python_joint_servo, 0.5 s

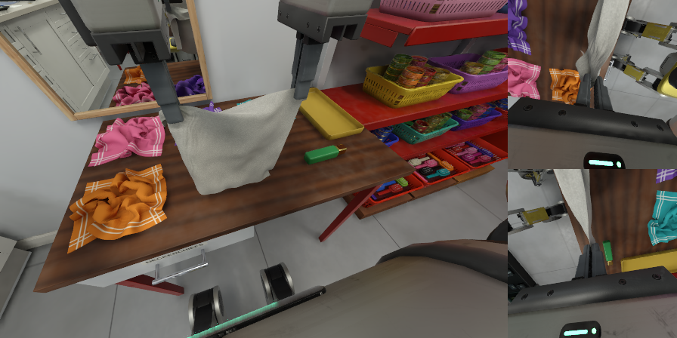R joints 123 46 -88 112 -59 104 -22, 346 -170 977, 0 0 -100, 100 2 0, 2. L joints 120 19 -84 100 121 -99 -4, 342 20 977, 0 0 -100, -100 -2 0, 8. Torso joints 231. Base. Head -17 50. Camera 113 -23 1100, 61 -19 -77, -30 -96 0
right.servo_j([2.142, 0.809, -1.541, 1.953, -1.030, 1.819, -0.376])
right.gripper.move(0.002)
left.servo_j([2.087, 0.329, -1.470, 1.743, 2.104, -1.736, -0.063])
left.gripper.move(0.008)
torso.move(0.231)
base.move(0.000, 0.000, 0.000)
head.move(-0.300, 0.876)

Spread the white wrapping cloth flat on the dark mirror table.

right.servo_j([2.121, 0.778, -1.547, 1.867, -1.111, 1.816, -0.445])
right.gripper.move(0.000)
left.servo_j([2.081, 0.328, -1.489, 1.671, 2.037, -1.744, -0.143])
left.gripper.move(0.007)
